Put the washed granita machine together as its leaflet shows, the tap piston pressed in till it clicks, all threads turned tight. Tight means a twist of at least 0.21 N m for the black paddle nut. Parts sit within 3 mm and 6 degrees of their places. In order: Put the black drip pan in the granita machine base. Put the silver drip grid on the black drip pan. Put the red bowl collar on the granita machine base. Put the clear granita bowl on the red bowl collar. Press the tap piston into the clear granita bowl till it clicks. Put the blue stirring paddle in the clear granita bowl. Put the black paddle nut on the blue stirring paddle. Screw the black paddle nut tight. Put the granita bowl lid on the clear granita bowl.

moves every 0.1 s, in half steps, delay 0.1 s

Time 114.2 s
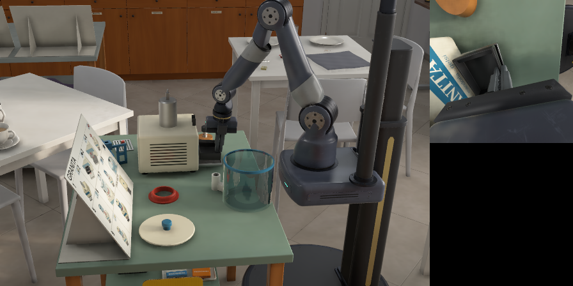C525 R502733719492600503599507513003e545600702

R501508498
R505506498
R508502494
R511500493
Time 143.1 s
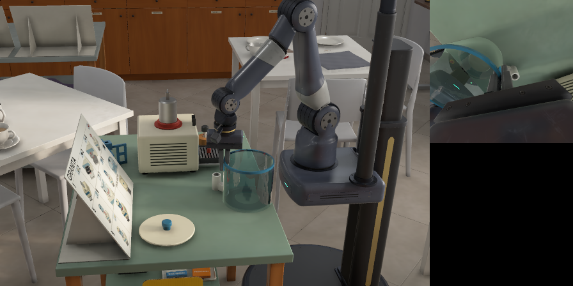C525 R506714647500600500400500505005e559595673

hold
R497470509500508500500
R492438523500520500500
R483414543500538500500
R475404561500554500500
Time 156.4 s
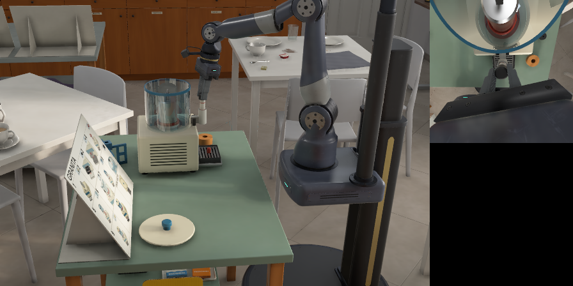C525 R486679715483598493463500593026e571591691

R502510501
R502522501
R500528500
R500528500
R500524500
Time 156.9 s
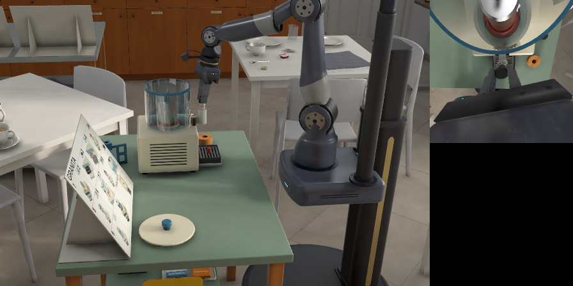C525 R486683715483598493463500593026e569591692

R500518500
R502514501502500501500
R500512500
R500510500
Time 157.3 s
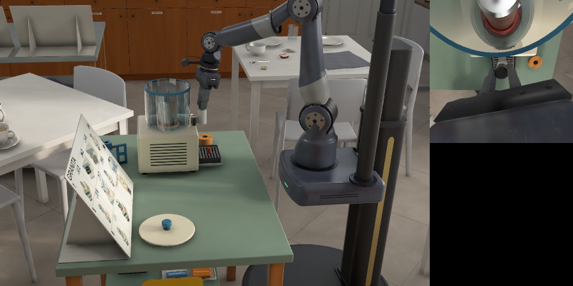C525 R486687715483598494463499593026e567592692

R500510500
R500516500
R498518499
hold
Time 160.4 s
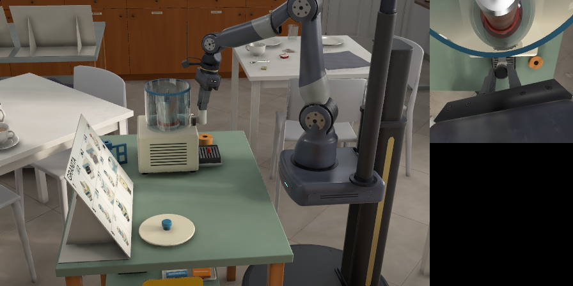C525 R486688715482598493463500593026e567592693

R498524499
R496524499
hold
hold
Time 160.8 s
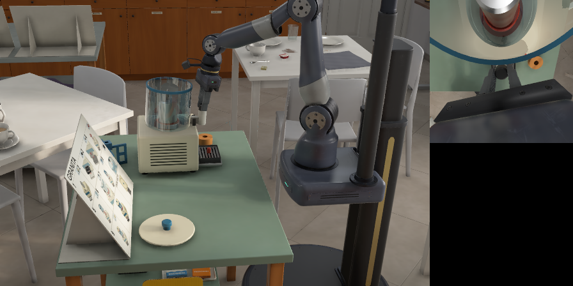C525 R487689715482598494463499593026e567592693

R496522499501500498500
R494524498
hold
hold
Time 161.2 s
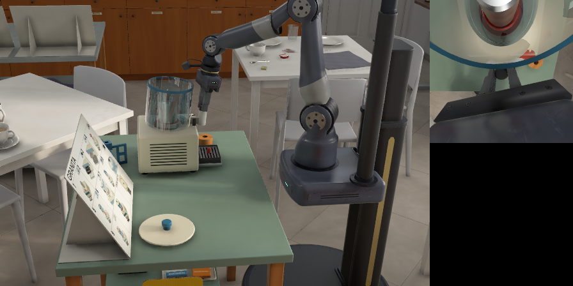C525 R487690715483598494463499593026e566592693

hold
R492524499
R492528499
hold
hold
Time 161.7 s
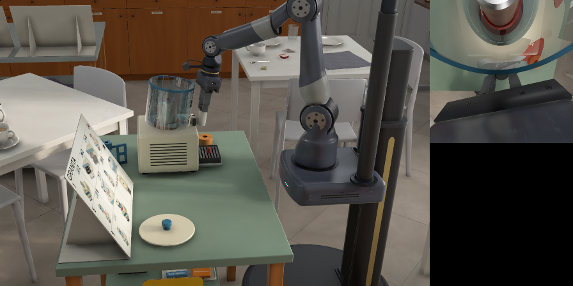C525 R487691716483598494463499593027e566592693

hold
R491512497
R491502497
R491492497
R494484498
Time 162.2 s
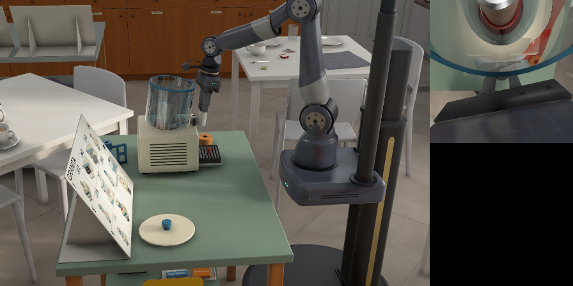C525 R487691716484599495463499593026e566592693

R498484499
R500486500
hold
hold
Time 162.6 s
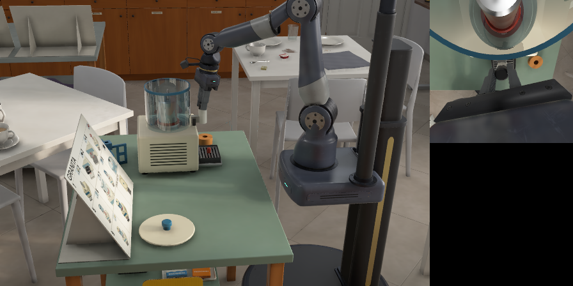C525 R486688715484599494462500593026e567592693

hold
R501496503501502504500
R503496503500502506500
R503498503
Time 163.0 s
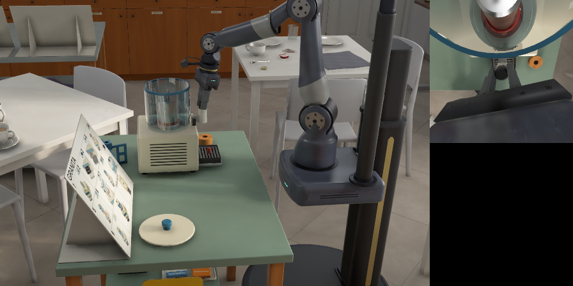C525 R486688715484598494463500593026e567592693

R503500503501502503516
hold
hold
hold
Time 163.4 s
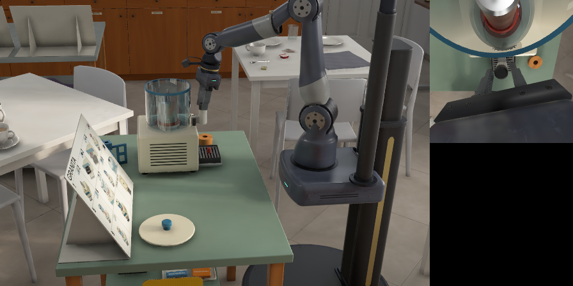C525 R487688716482598494463499593042e568592692

R500500500
hold
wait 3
R500466500
R498428499500498500510
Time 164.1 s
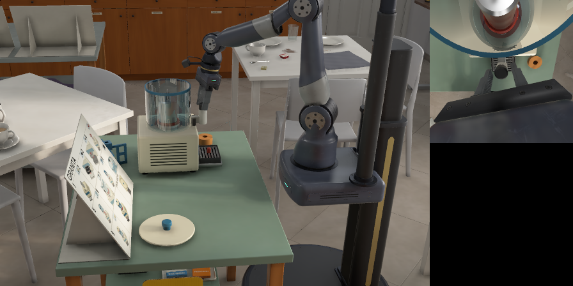C525 R487687715482598494464499593042e568592692

R488398498502494501500
R476388496506488500500
R454390493513476500500
R430398489521462501500
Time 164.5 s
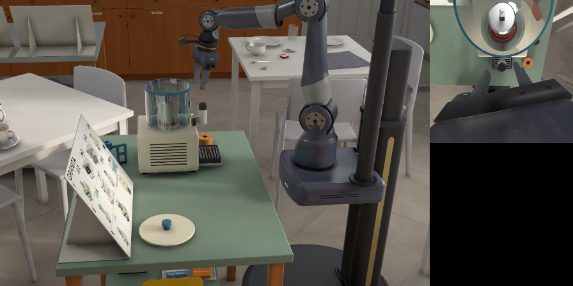C525 R483665715482598497457495590052e572591690

R408424486525450500500
R396452484530442500500
R390478482530438498500
R390494482531438496500
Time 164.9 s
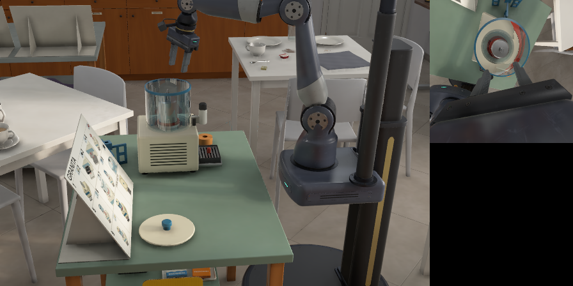C525 R463650712481598509427480565052e560594691

R394508483532440494500
R392518482532438492500
R392530482533438490500
R394540483534440488500
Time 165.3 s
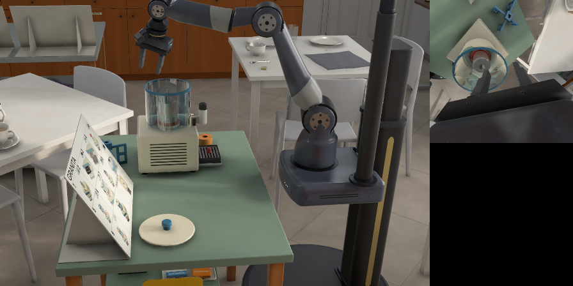C525 R439653708480595522405475520052e538603690

R396554482532444486500
R400568483530448485500
R410588486528456486500
R424600489523464489500
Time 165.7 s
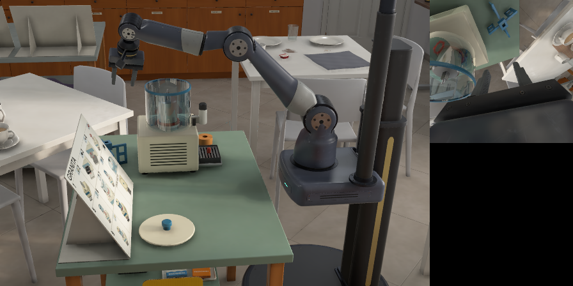C525 R420663704479592534403485481052e516621686

R441608493518472489500
R454618493515480493500
R470618496510486495500
R480618497507490498500
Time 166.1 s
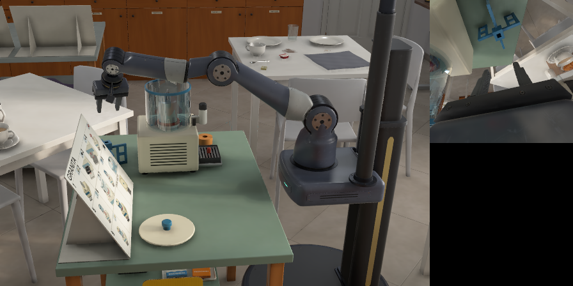C525 R406686702478588543409498459052e503640682

R490596499
R498570499500498500500
R502534501
R502510501500500500500
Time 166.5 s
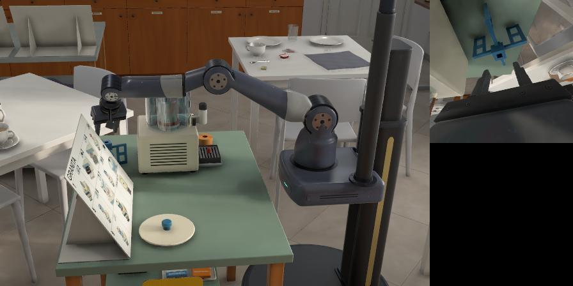C525 R403709702478587544411501455052e500647681

hold
hold
R501512498
R499524497
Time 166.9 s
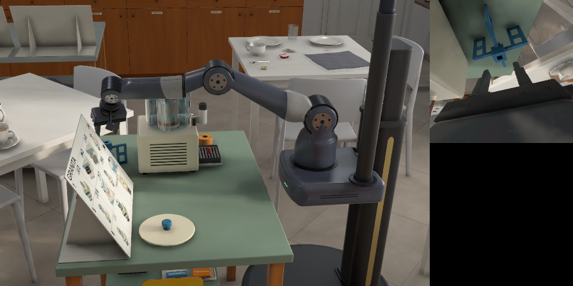C525 R403709702478587545411500455052e500647681

R499532497
R500532500
R502532501
R502524501
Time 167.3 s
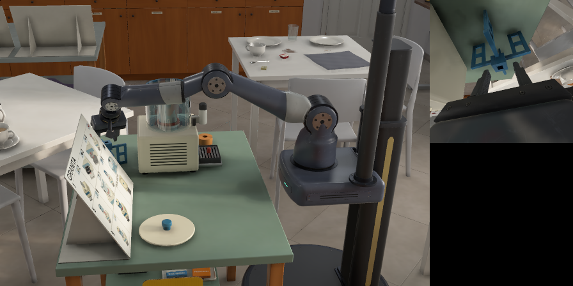C525 R403717701478587545411501455052e499650681

R502512501
hold
R502498501
R502498501500500500460
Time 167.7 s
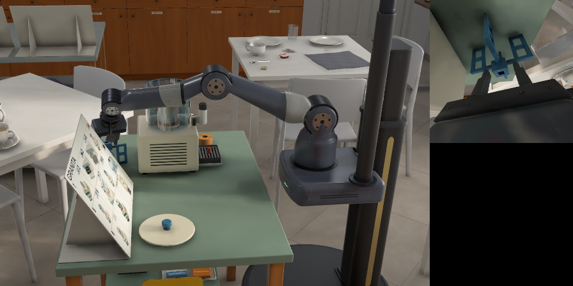C525 R403719701478587545411501455052e499651681

R502498501500500500460
R502498501500500500460
R502498501500500500460
hold
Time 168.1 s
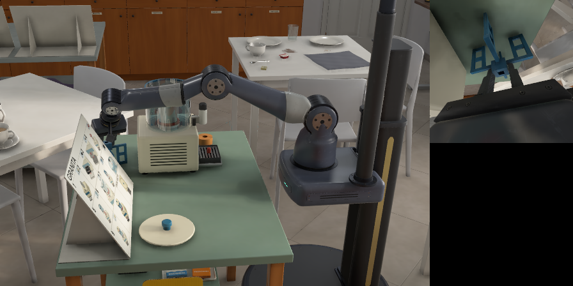C525 R403719701478587545411501455030e499652681

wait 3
R502472501
R502440501
R502412501499500502500
R504400501501500504500
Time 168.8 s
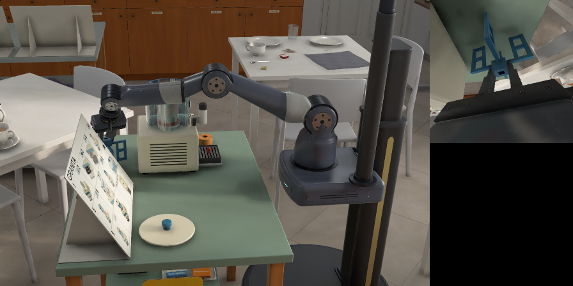C525 R403715701478587545411501455029e499650681

R506390502
R509390503501500504500
R511396504500500506500
R513392505502498507500
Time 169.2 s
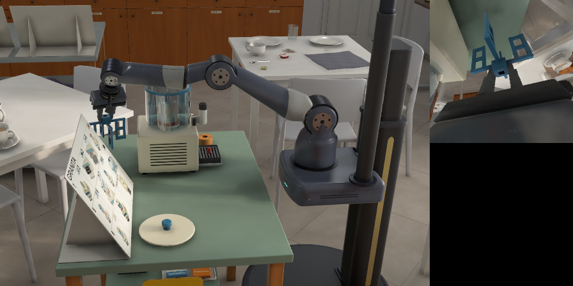C525 R403691701475586545411498454029e502642681

R516392503501498509500
R520394505501500509500
R527394507501502509500
R533400509501502509500
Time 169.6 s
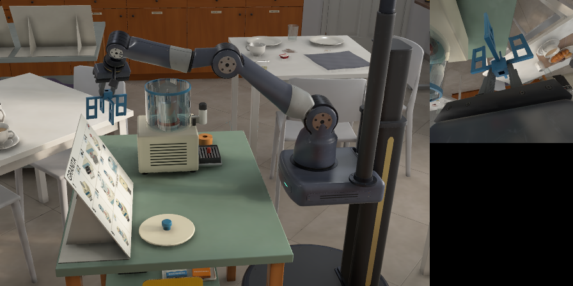C525 R406668702470584545412493454029e508633681

R543402510501502509500
R551408511499504508500
R565414514499506508500
R576430518498510506500
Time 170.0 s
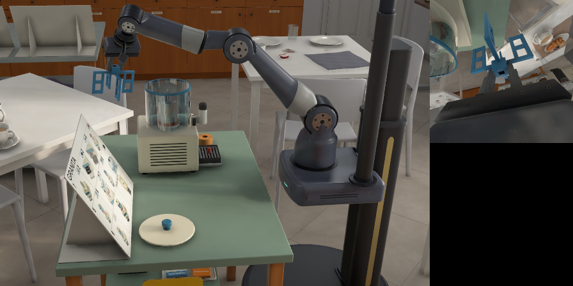C525 R415647704465582546411487455029e517620682

R592446521497514503500
R600464522498518499500
R606478523498522493500
R609490522496526488500
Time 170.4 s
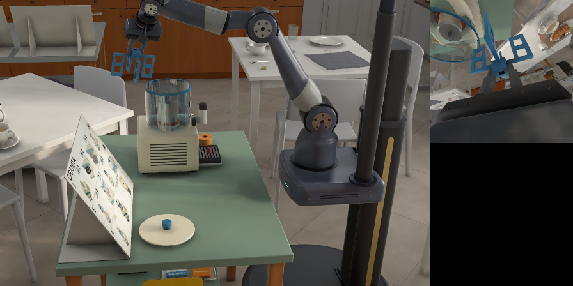C525 R431636707466581548409484463029e535604684

R597508520494528481500
R577526516495526477500
R547542510496518482500
R526544505498512489500
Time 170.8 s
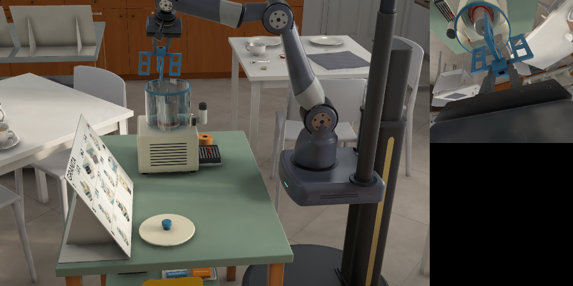C525 R453636712487585550402495483029e545599685

R510528501
hold
hold
hold
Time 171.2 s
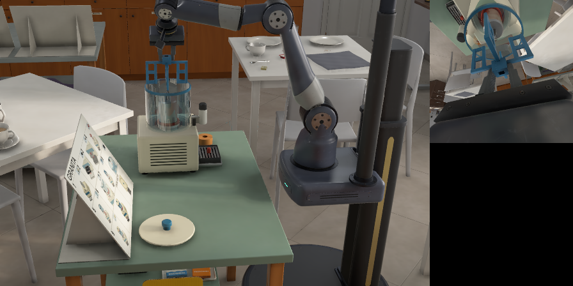C525 R457643713494587550401500488029e545599685

R502516501501498498500
R504532501
R504542501
R502548501
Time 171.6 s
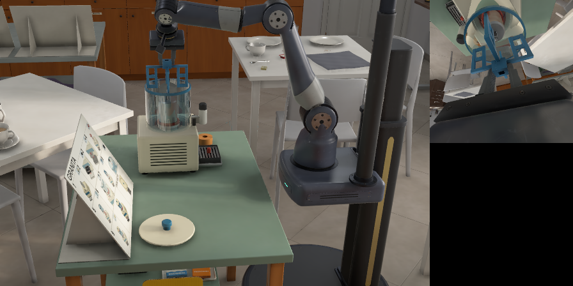C525 R457648713494586550401501487029e545599685

R502554501
R502554501
R502550501
R502550501
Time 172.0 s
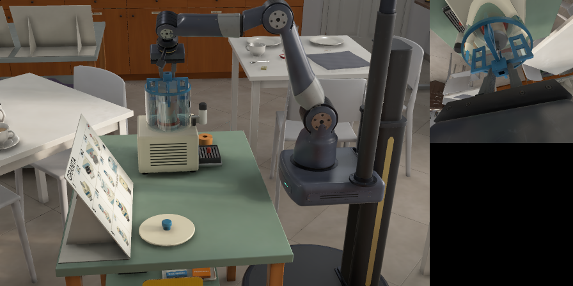C525 R457659713494586550401501487029e545599685

R502542501
R500530500
R502514501
R502504501
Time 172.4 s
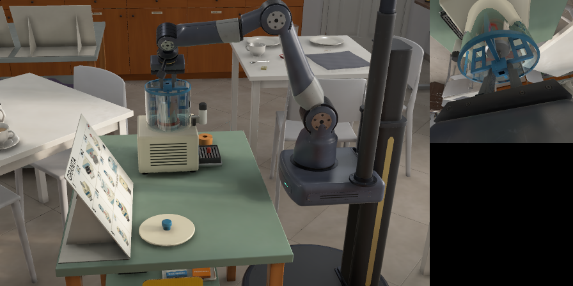C525 R457668713494586550401501487029e544600685

hold
hold
R502500501502500501500
R502506501
R502508501
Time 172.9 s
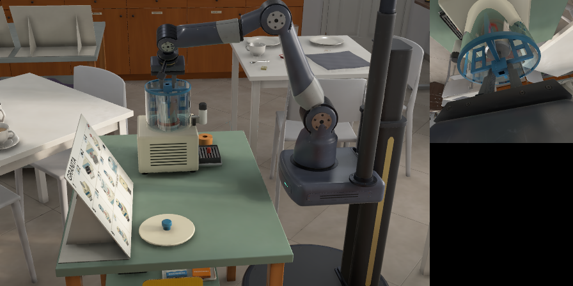C525 R457668713494586551401500487029e544600685

R502508501
R502508501
R502508501
R503510499
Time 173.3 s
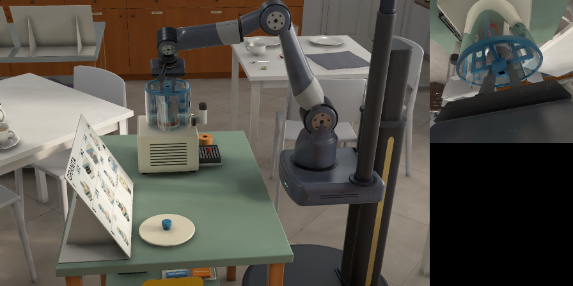C525 R457670713494586551401500487029e543600685

R503510499
R503510499
R503508499
R503508499
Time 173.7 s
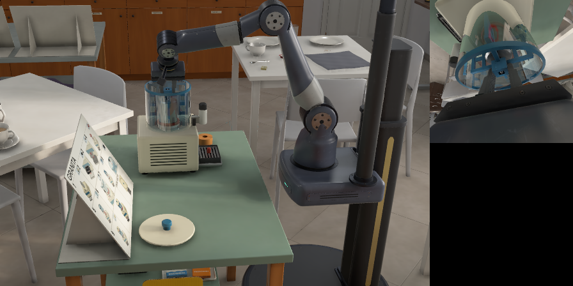C525 R457673713494586551401500487029e543600685

R503508499
R503508499
R503508499
R503506499
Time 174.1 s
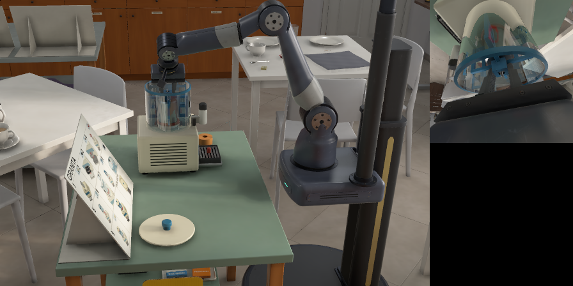C525 R457675713494586551401500487029e542601685

hold
R503500499
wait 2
R503500499500500500515
hold
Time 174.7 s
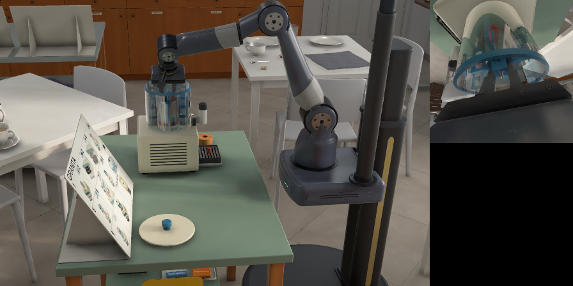C525 R457676713494586551401500487029e542601685

hold
hold
hold
hold
R501472503
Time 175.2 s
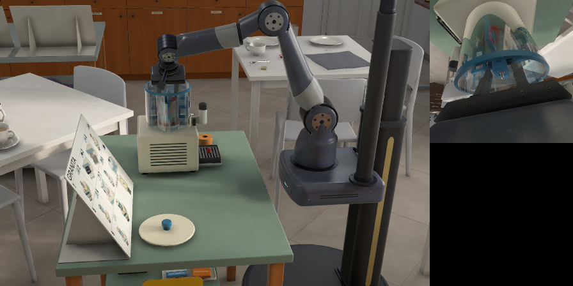C525 R457676712494586551401500487044e542601685

R502444505498502499508
R504428525492506499500
R505430548485510499500
R507454572477514499500
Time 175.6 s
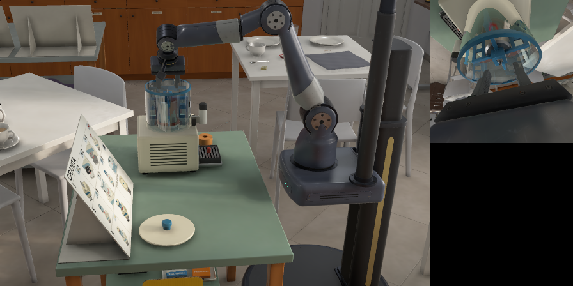C525 R457666714495587549401500489052e544600686

R508486587471516499500
R508512596469518498500
R507528591470518500500
R505546584472516501500
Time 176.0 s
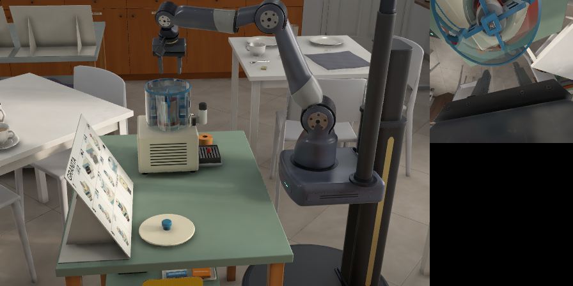C525 R459661732501595531400501501052e541602696

R507560578476514502500
R506576563480512504500
R504584550484510503500
R503592541487508502500
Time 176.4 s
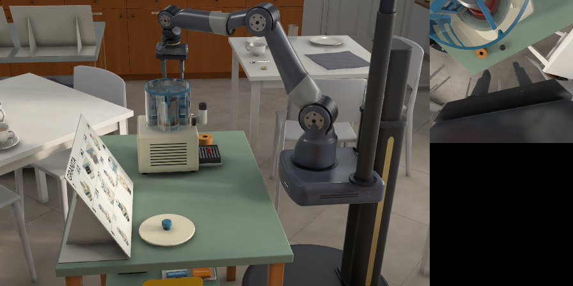C525 R459674749502599512401500511052e536607708

R504596533489506502500
R504600525493506502500
R502602520495504502500
R502602513496502501500
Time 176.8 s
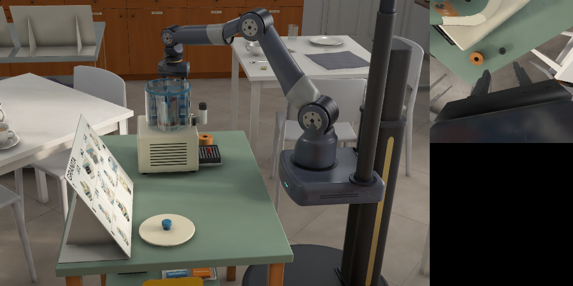C525 R460695756501600503401500517052e531614716

R502602511496502501500
R502598507
R502596505
R501580503
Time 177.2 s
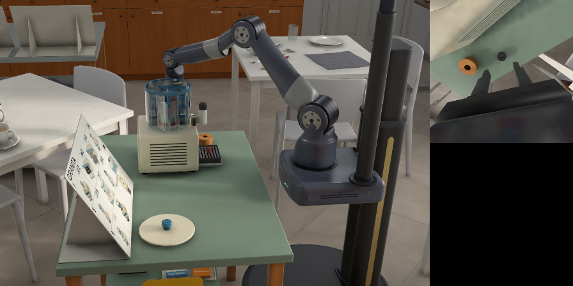C525 R460715759501600500402501518052e526621721

R502558501
R501528498
R501508498
hold
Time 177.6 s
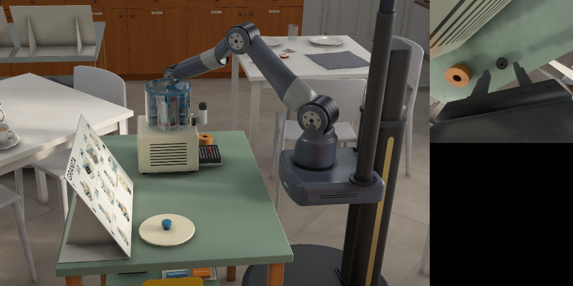C525 R460731759501600500402501518052e522627723

R502498501
R502502501
R501518498
R499536497
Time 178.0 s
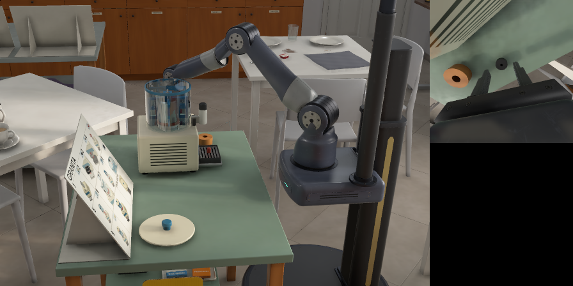C525 R460732759500600500402500518052e522627723

R499542497499502502500
R500536500
R502522501500500500500
R503506499
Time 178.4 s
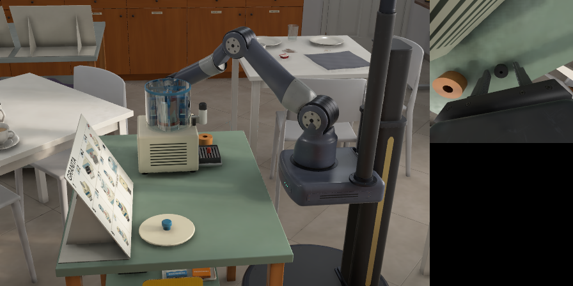C525 R460740759500600500402500519052e519631725

hold
R503498499500500500460
R500498500500500500460
R500498500500500500460
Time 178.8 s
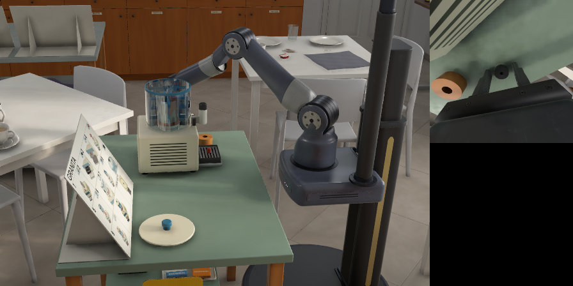C525 R460740759500600500402500519044e519632725

R503498499500500500461
hold
hold
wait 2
R500470500
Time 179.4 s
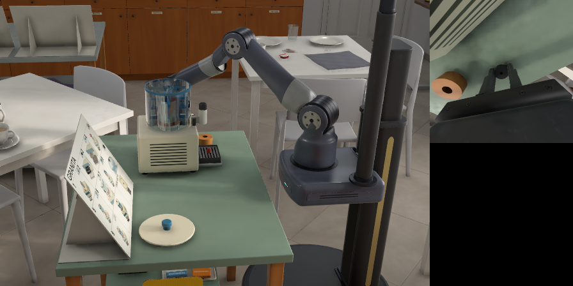C525 R460740759500600500402500519028e519632725

R500438500
R501408498
R504396495
R502390494
